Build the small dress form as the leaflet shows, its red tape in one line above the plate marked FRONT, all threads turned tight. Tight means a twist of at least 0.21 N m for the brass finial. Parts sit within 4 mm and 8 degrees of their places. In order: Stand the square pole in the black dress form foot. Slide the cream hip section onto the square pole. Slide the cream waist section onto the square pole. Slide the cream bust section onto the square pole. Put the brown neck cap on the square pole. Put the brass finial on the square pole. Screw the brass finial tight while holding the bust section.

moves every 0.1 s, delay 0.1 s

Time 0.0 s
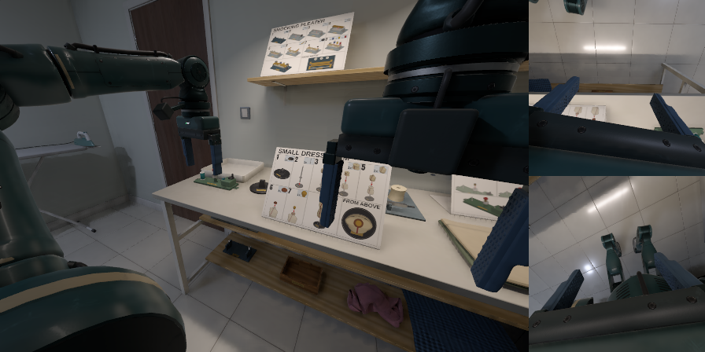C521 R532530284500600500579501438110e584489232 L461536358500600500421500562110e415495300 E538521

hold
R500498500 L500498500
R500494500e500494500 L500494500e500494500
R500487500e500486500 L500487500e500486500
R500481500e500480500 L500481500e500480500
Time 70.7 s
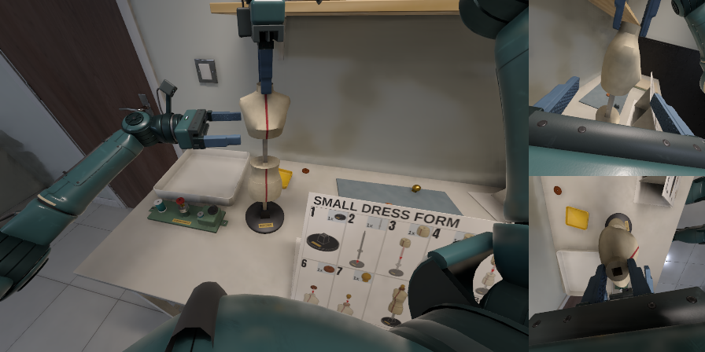C542 R502528348501600502510502401032e562490309 L486546347600500510510501400110e402567276 E484541

R500538500
R500536500
R500532500
R500524500
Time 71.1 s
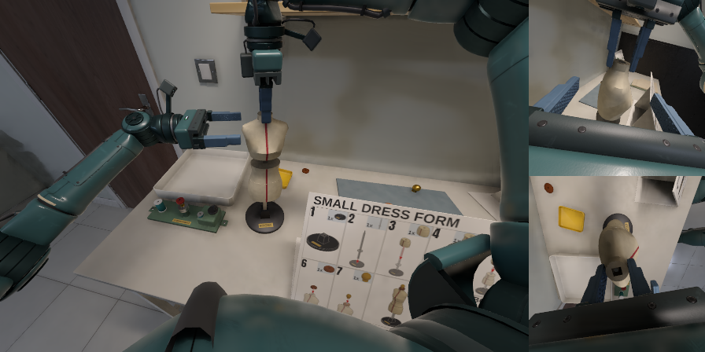C542 R502543348501600501510501401032e566494312 L486545347600500510510501400110e402567276 E484541

R500517500
R500508500
hold
R500503501500500500500
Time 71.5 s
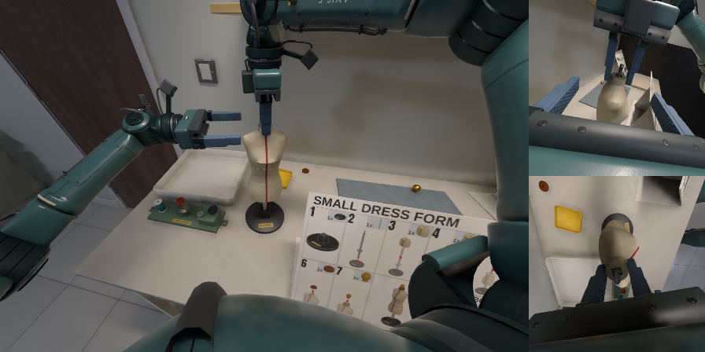C542 R502548348501600501510501401032e568497313 L486545347600500510510501400110e402567277 E484541

hold
R500503501500500500522
hold
hold
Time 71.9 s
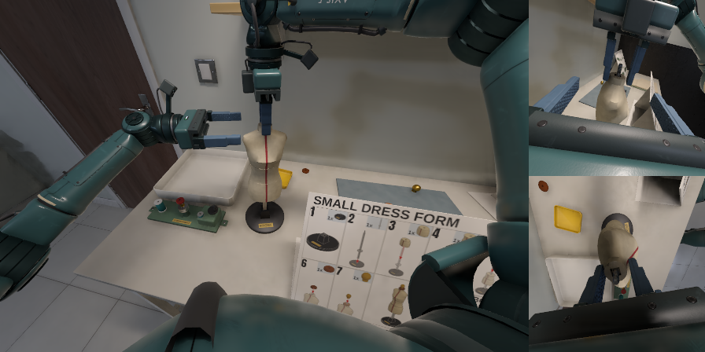C542 R502548348501600501510501401037e567497313 L486545347600500510510501400110e402567277 E484541

hold
hold
hold
R501490500
R503480500
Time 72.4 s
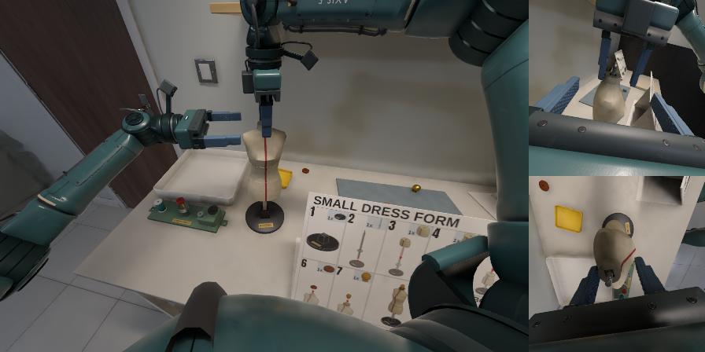C542 R502549348500600501510501401054e568497313 L486545347600500510510501400110e402567277 E484541

R512481499
R524493498
R539513498
R549529499
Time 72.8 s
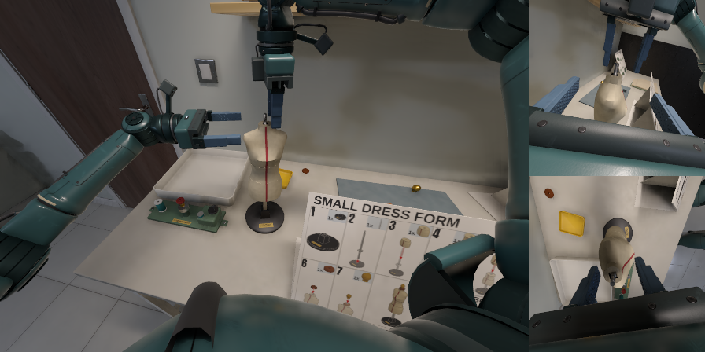C542 R509543348500600501510501401054e572496311 L486545347600500510510501400110e402567276 E484541

R554537499
R554538500
R553538502
R552537504500500500506
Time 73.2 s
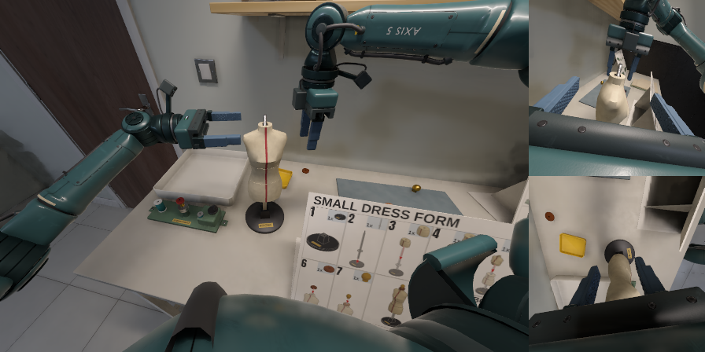C542 R531559348500600501510501401054e592505308 L486545347600500510510501400110e402567276 E484541

R553536508e535525484
R553536511e531524483
R553536513e526524484
R553536514e524530485
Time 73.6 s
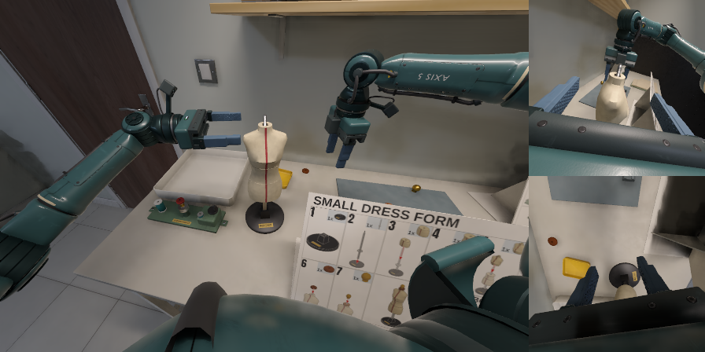C542 R553574351500600501510501401060e607516302 L486546347600500510510501400110e402567276 E484541

R554534513
R555533511
R556531509500500500500
R556531508
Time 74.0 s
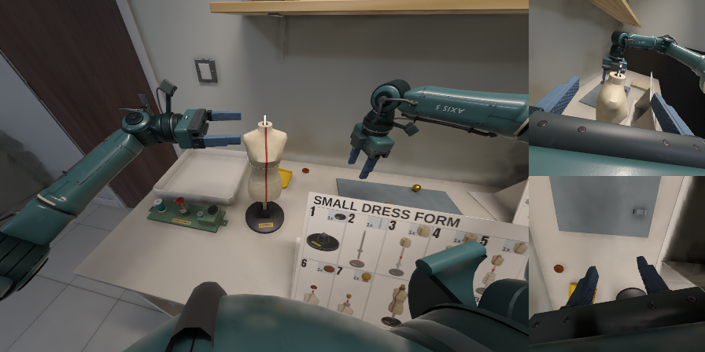C542 R576588356500600501510501401060e616527295 L486545347600500510510501400110e402567276 E484541

R557531506
R558530504
R558530502
R556531501
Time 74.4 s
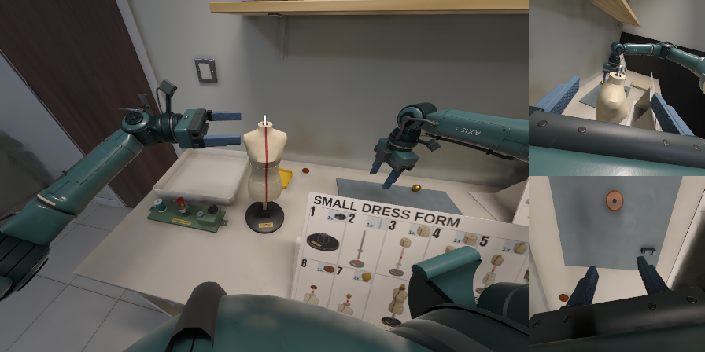C542 R600601358500600500510500401060e622534288 L486545347600500510510501400110e402567276 E484541

R549534498
R539536496
R523532496499500500500
R510525498
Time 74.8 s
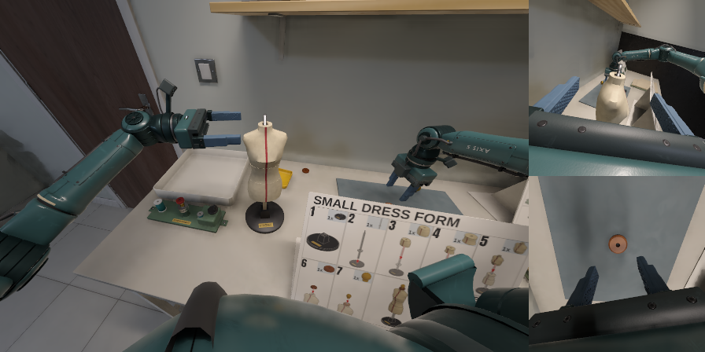C542 R619616357500600500510500400060e623538286 L486545347600500510510501400110e402567276 E484541

R502514500
hold
hold
R500500500
R500502500
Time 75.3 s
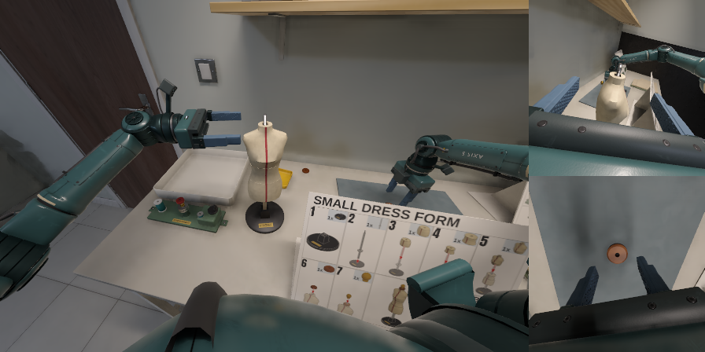C542 R620621357500600500510500401060e622539288 L486545347600500510510501400110e402567276 E484541

R501509499501500499500
R501518499
R501525499
R501526499e496509507 Le500499500
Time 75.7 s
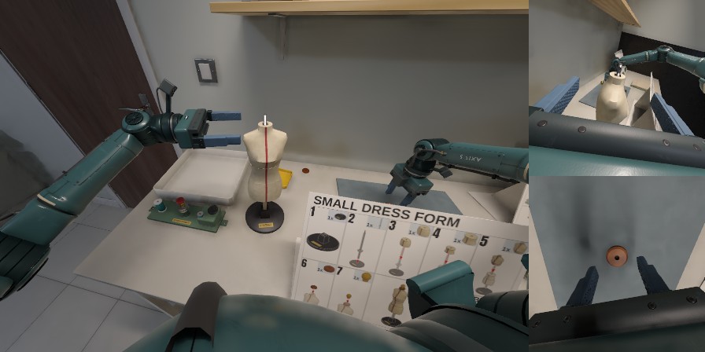C542 R621623357501600500510500400060e622540288 L486545347600500510510501400110e402567276 E484541

R500521500
R500514500500500500460
R499507501500500500460
R500504500500500500460
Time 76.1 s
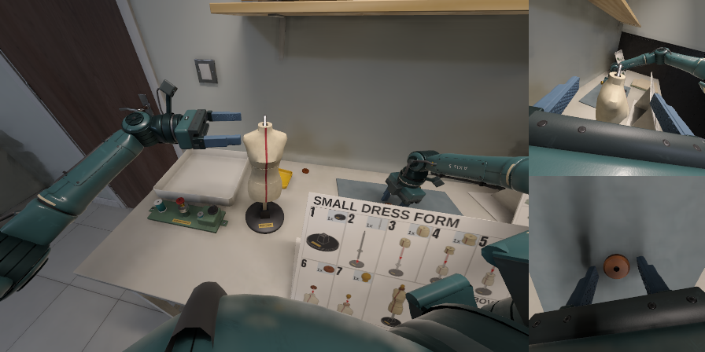C542 R621634357501600500510500400057e620543291 L486546347600500510510501400110e402567276 E484541

R500501500501500500460
R500500500501500500461
hold
hold
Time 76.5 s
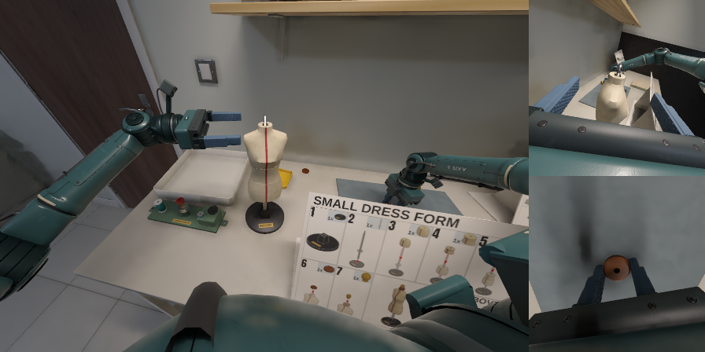C542 R621634357501600501510501400039e620543291 L486546347600500510510501400110e402567276 E484541

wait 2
R500489500 L502499500500501500500
R497476501500502500500 L503498500499501499500
R487463504500507500500 L503498500
R476456507500512500500 L501499500500500500500
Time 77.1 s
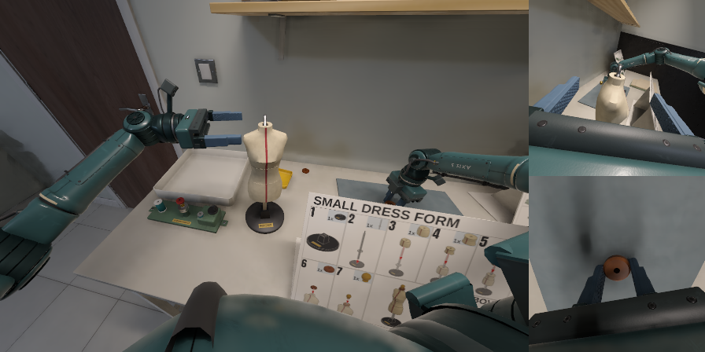C542 R620630357501600501509501400038e622542289 L487545347600500509509500400110e403567277 E484541

R467452509499516500500
R463452508499519500500
R460452505500519500500
R460453500500517500500
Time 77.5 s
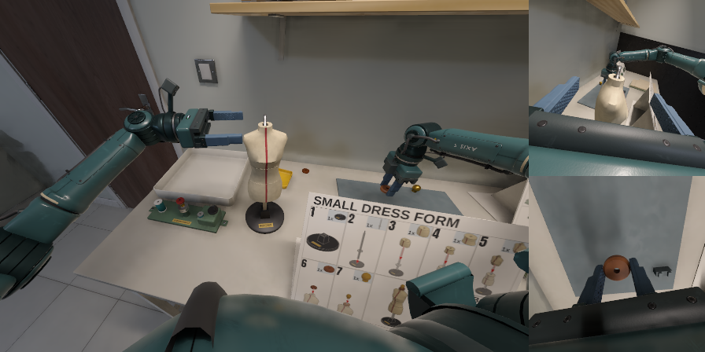C542 R608610360501600500487501401038e622539288 L487545347600500508508500400110e403567277 E484541

R460456493500515500500
R459458486499513500500
R459460478499511500500
R459462472499510500500
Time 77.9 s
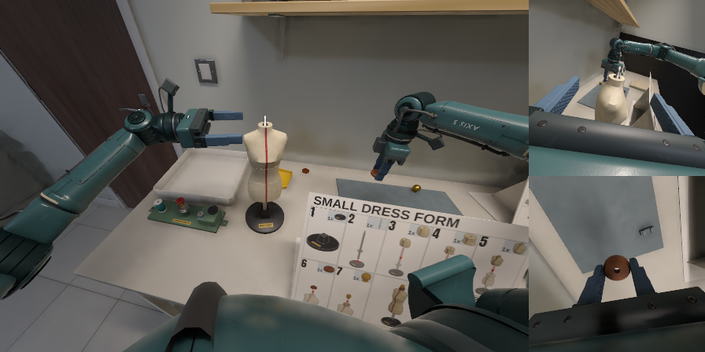C542 R591592357501600501465501406038e621535289 L487545347600500509509500400110e403567277 E484541

R459463469500509500500e500490498
R459463469500508501500e497486502
R458462472499508501500e493484508
R456463475499508500500
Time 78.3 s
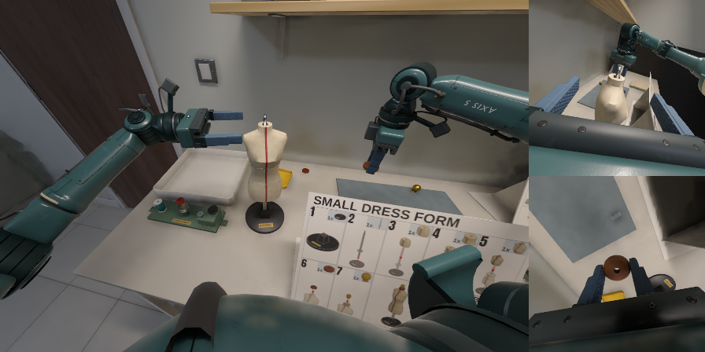C542 R574575345502600501453502412038e621531289 L487545347600500509509500400110e403567277 E484541

R454462480499507500500
R453461485499507501500
R452460491499507501500
R451461496500506500500
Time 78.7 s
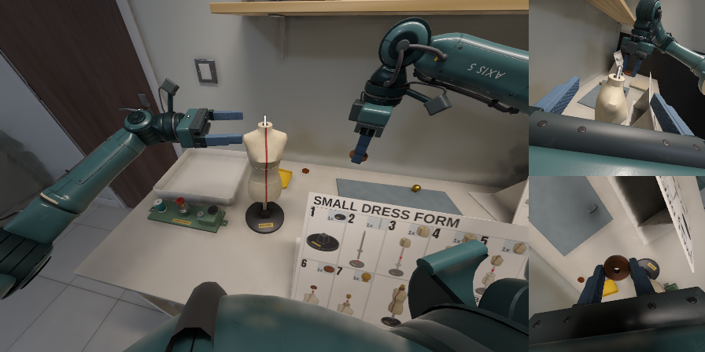C542 R555559337502600500444501417038e614523296 L487545347600500509509500400110e403567277 E484541

R450463502500506500500e460467524
R448466507500506500500e456467521
R447470513500506501500
R447474519500505501500
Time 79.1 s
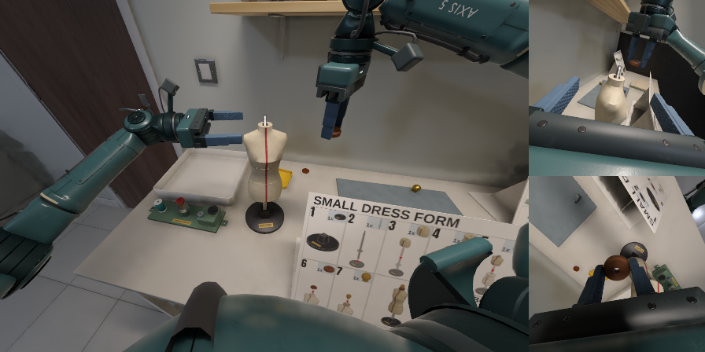C542 R537545336502600500438501422038e598509306 L487545347600500509509500400110e403567277 E484541

R450478521500505500500
R455483520501504500500
R470495514501503500500
R486506508 L500500500
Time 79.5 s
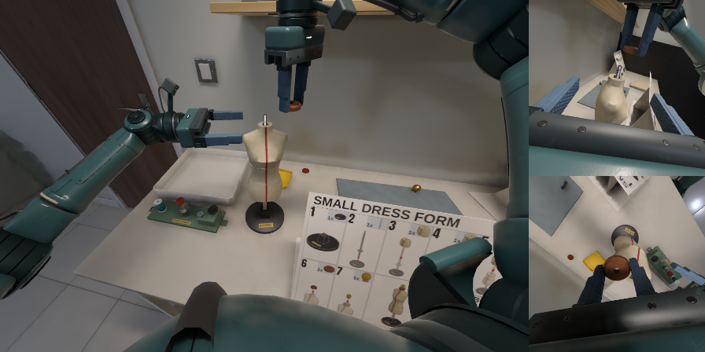C542 R514533345502600499431501427038e576501313 L487545347600500509509500400110e403567277 E484541

R497509503
hold
hold
hold
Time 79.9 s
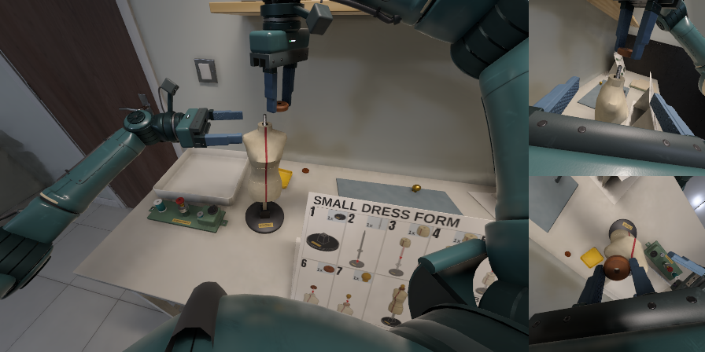C542 R510535347502600500430501428038e572501315 L487545347600500509509500400110e403567277 E484541

R493502502
R486504504
R482505505
R483505504
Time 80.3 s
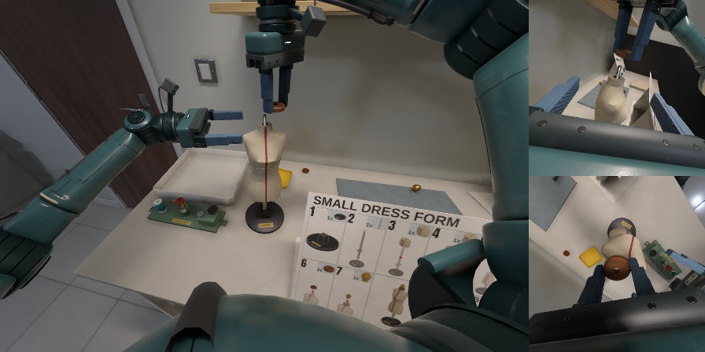C542 R507536347502600500430501428038e570501315 L487545347600500509509500400110e403567277 E484541

R489505503
R495505501
R499505500500500501500
R500506500
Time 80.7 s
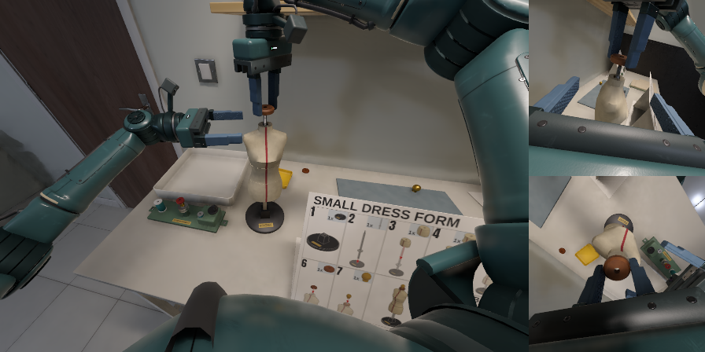C542 R502538349502600500430501428038e565502317 L487545347600500509509500400110e403567277 E484541

R500506500
R500505500
R500503500
hold
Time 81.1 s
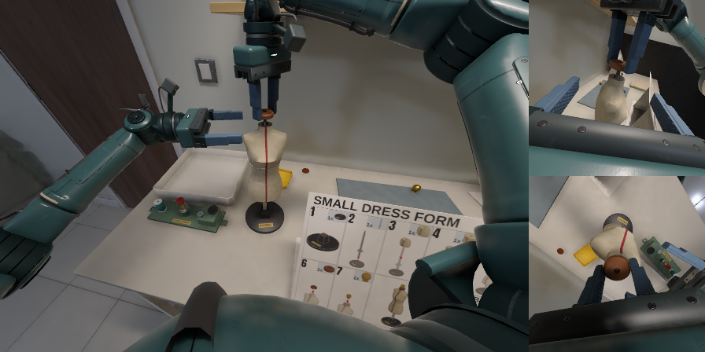C542 R502540349501600500430501428038e566503317 L487545347600500509509500400110e403567277 E484541

hold
hold
R500505500
R500509500e502500500
R500512500
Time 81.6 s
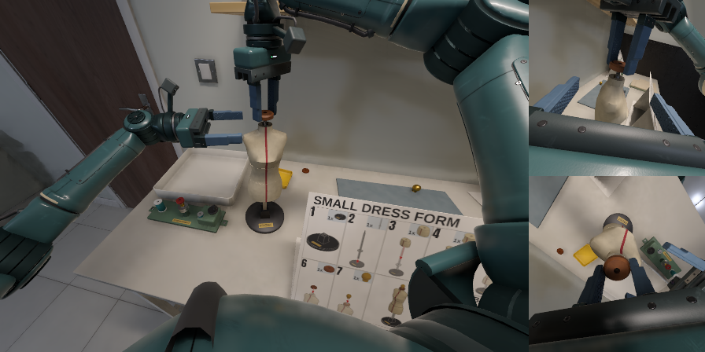C542 R502541349501600500430501428038e566504317 L487545347600500509509500400110e403567277 E484541

R500511500
hold
hold
R500502501500500500522
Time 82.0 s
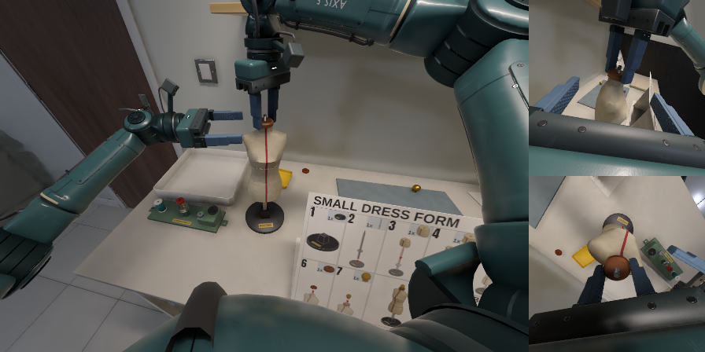C542 R502545349501600500430501428038e567504318 L487545347600500509509500400110e403567277 E484541

hold
R500501500
hold
hold
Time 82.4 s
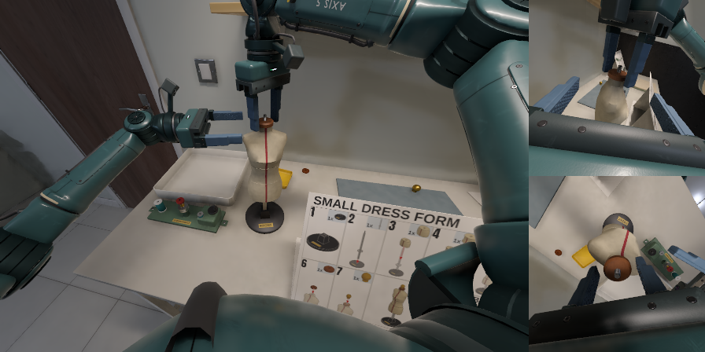C542 R502546349501600500430501428061e567505318 L487545347600500509509500400110e403567277 E484541

hold
R500488500
R501476499
R509469492
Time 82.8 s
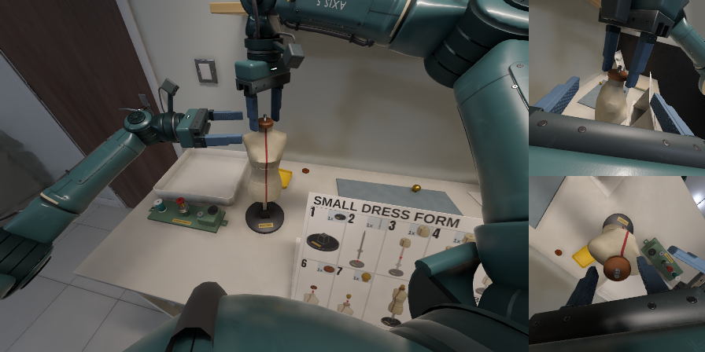C542 R502544349501600500430501428060e567504317 L487545347600500509509500400110e403567277 E484541

R519472485500500499500
R533489484501498499500
R542509490501496498488
R546528501501495497500
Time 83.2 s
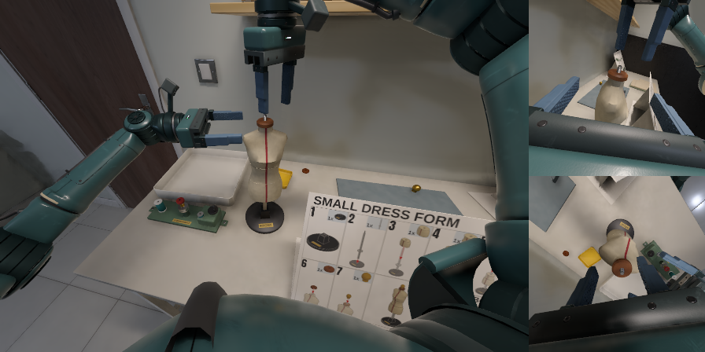C542 R509534344502600501431502427060e574501314 L487545347600500509509500400110e403567277 E484541

R546538509501494497500
R546543513501493497500e537523493
R546543514501493496500
R546543513501493496500
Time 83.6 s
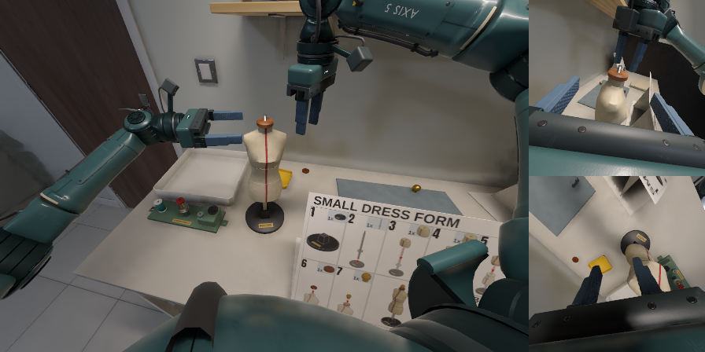C542 R526546345505600503437505423048e590509311 L487545347600500509509500400110e403567277 E484541

R546543513502493496500
R546542514502493496500
R547539515502492496500
R549537517502490495500
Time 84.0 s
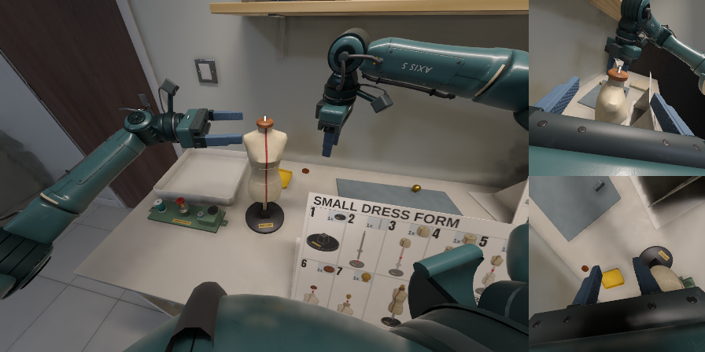C542 R548567352511599506446511416048e603520307 L487545347600500509509500400110e403567277 E484541

R550535518502489494500e519515485
R552532519502488492500
R553529520502487491500
R554527520502485491500
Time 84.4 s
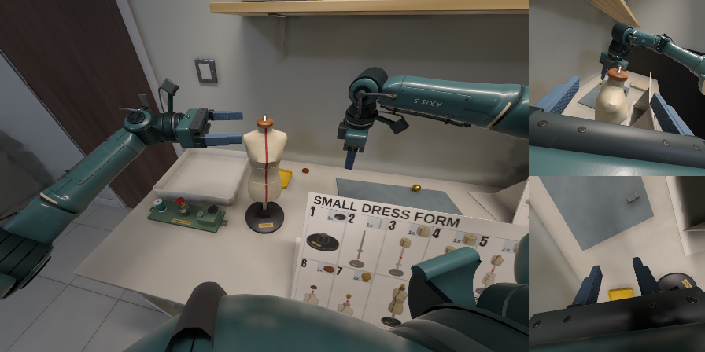C542 R566580358517598510459516410048e612527301 L487545347600500509509500400110e403567277 E484541

R556526520502484490500
R557525517501483488500
R558525514500482487500
R558524511499481485500
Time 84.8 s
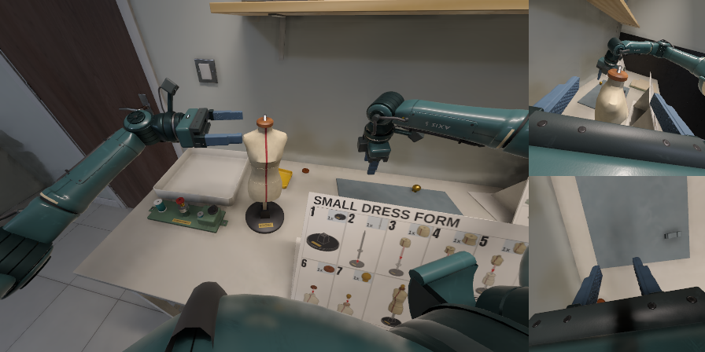C542 R593593367529594518486522404048e617533295 L487545347600500509509500400110e403567277 E484541

R559524508499480484500e509508487
R559524505498479483500e509506486
R559524502498479482500e511510484
R559525501497478481500
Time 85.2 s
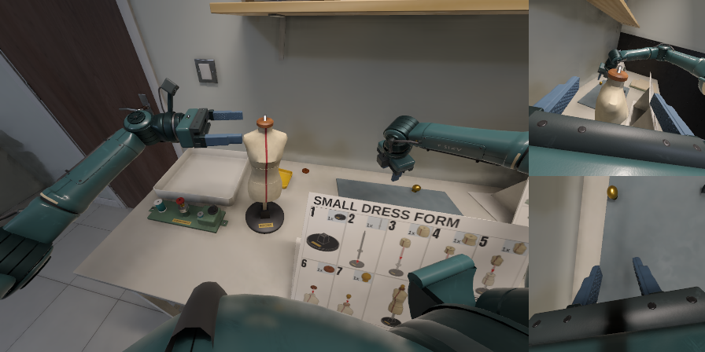C542 R617603370543587526519519404048e621536290 L487545347600500509509500400110e403567277 E484541

R558525500497479481500
R554524501497481483500
R547523503498484486500
R534520506499490491500
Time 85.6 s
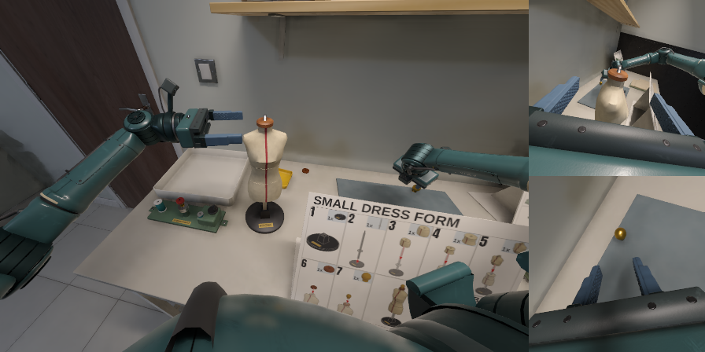C542 R642614370555575536550506413048e624541284 L487545347600500509509500400110e403567277 E484541

R520516508500495496500
R508509506
hold
hold
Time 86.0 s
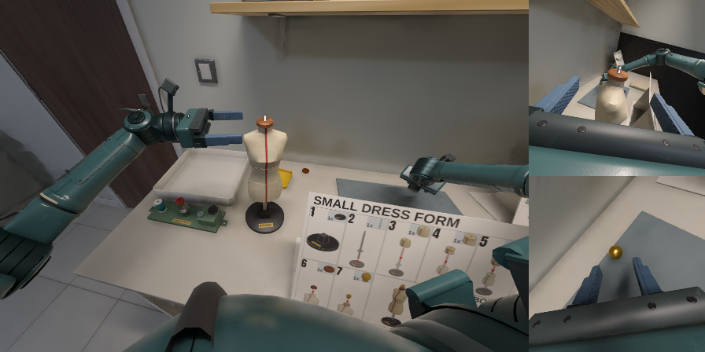C542 R652620373558571541558500419048e623542287 L487545347600500509509500400110e403567277 E484541

hold
hold
hold
R507507507
R514515513e489509517
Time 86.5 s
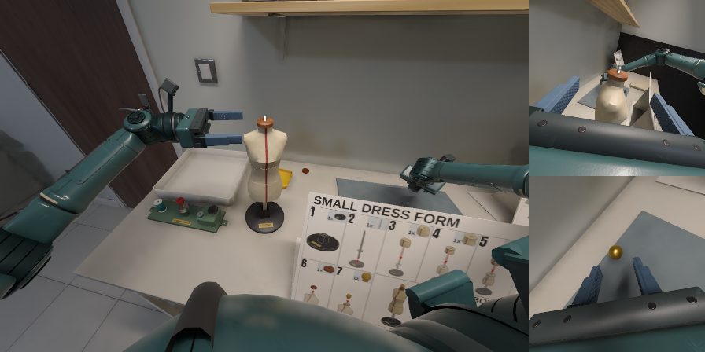C542 R652621373557571541558500419048e623542287 L487545347600500509509500400110e403567277 E484541

R518521515e486514522
R518523513e485517521
R515518511
R510513508500500500460
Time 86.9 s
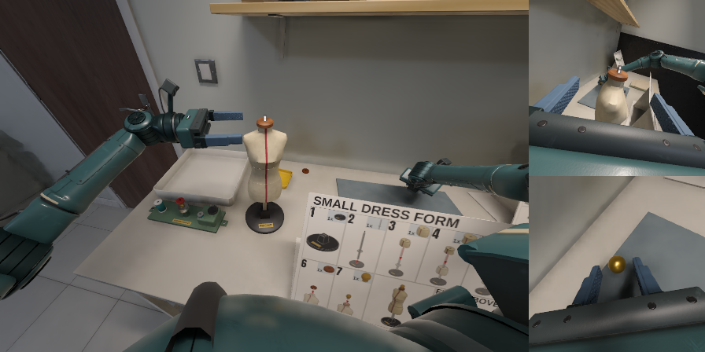C542 R660629379558571541558500419048e617547295 L487545347600500509509500400110e403567277 E484541

R506507505500500500460
R503504502500500500460
R501501500500501500466
hold
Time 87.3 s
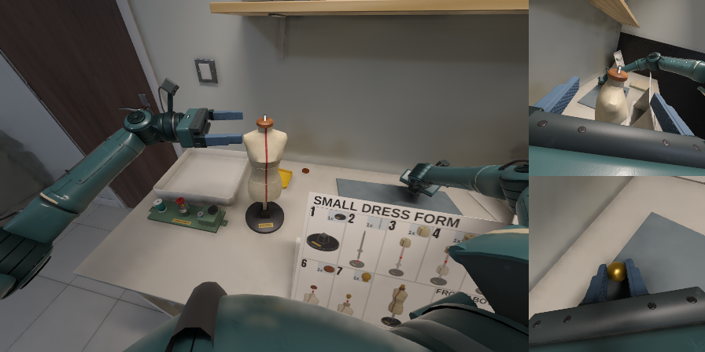C542 R662632381558570541558500419027e614550299 L487545347600500509509500400110e403567277 E484541

hold
R499489500 L497500500
R495477502500499500500 L495500499
R481469508500499501500 L495499499
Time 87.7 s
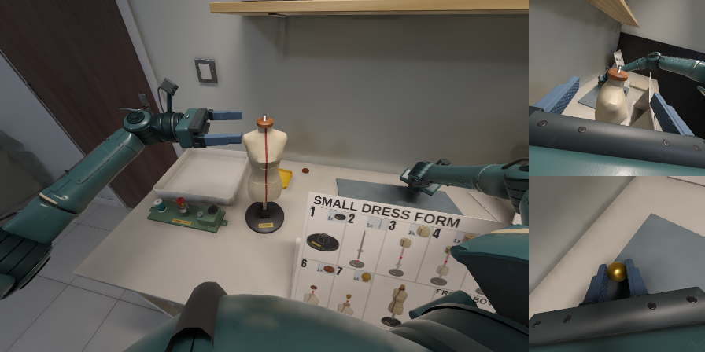C542 R662629381558571541558500418027e614550298 L487545347600500509509500400110e402567277 E484541

R463469514499498501500
R451470518499498500500
R446471519499497500500
R443471517499496501500
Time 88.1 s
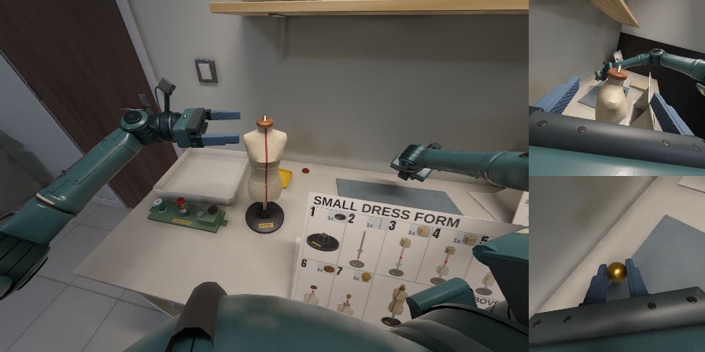C542 R646616386556571542560500420027e617544296 L486545347600500509509500400110e402567276 E484541

R443470513498496501500
R444469508498495501500
R443468503497493501500e495486505
R444466498497491501500e497486503
